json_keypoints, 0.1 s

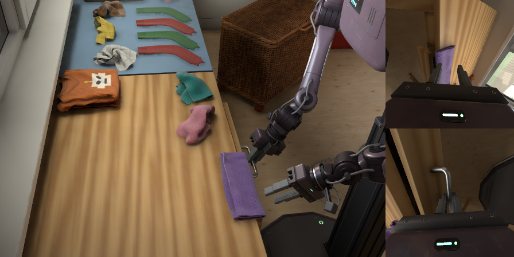R 278 -170 680, 50 0 -87, -87 0 -50, 12. L 305 121 841, 74 -21 -63, 65 0 76, 38. Base. Camera 645 842 1717, -12 -75 -65, -99 13 3
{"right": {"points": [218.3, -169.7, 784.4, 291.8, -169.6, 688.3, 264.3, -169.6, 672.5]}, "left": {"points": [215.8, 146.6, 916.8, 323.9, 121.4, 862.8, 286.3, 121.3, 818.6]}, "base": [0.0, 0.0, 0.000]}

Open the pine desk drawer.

{"right": {"points": [197.0, -170.4, 785.1, 265.5, -170.3, 686.0, 247.9, -170.3, 675.9]}, "left": {"points": [215.6, 146.4, 916.8, 323.7, 121.3, 862.9, 286.1, 121.2, 818.7]}, "base": [-0.1, -0.3, -0.001]}
